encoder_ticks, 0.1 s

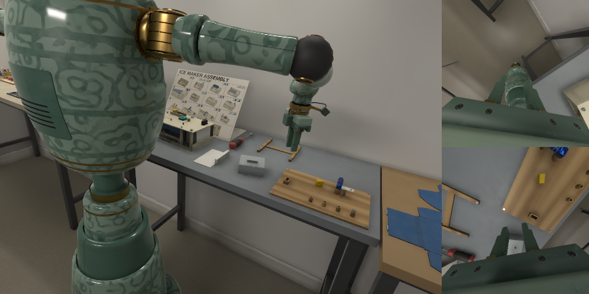R joints 82 81 -99 98 110 -84 91, 380 -492 981, -1 0 -100, -76 -65 0, 28. L joints 97 98 -111 138 104 -94 107, 254 387 1023, 0 0 -100, 61 -79 0, 38. Torso joints 427. Base. Camera -461 -666 1332, 80 43 -42, 50 -86 7
2983,2973,922,3161,3297,1094,3086,28,3147,3162,782,3623,3232,984,3270,38,427,0,0,2048

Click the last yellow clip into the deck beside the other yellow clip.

2950,2986,925,3058,3311,1135,3002,28,3147,3162,782,3622,3232,983,3271,38,427,0,0,2048
